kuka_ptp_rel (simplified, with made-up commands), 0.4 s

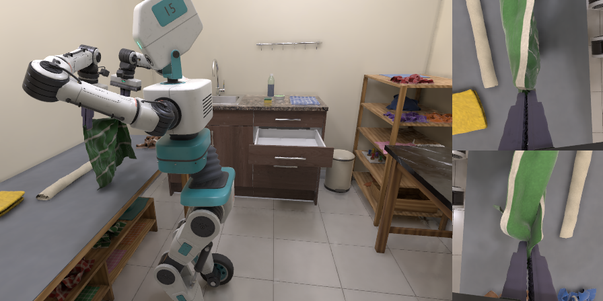R joints 120 40 -84 120 -71 98 -8, 375 -136 1081, 24 -1 -97, 97 -1 24, 4. L joints 125 41 -88 119 112 -96 -11, 377 141 1092, 24 -1 -97, -97 1 -24, 3. Torso joints 320. Base. Camera -301 1058 1351, 14 -93 -35, -99 -15 -2

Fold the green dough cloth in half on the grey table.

R: PTP_REL {A1 0.54, A2 1.58, A3 -1.40, A4 1.18, A5 -0.17, A6 -1.00, A7 -0.74}
R: GRIP(2.1)
L: PTP_REL {A1 0.13, A2 1.33, A3 0.27, A4 0.17, A5 0.20, A6 -0.65, A7 -0.98}
L: GRIP(0.8)
